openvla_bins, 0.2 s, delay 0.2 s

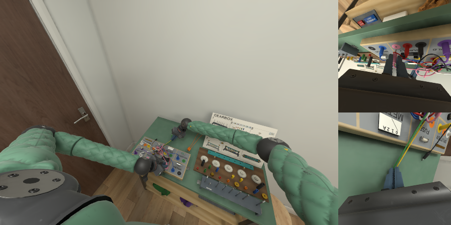R 30 231 978, -50 70 51, -86 -40 -30, 3. L -26 355 758, 55 34 76, -57 -52 64, 11. Camera 826, 0 -78 -63

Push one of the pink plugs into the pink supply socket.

125 129 124 128 128 128 0 129 120 121 130 109 109 0
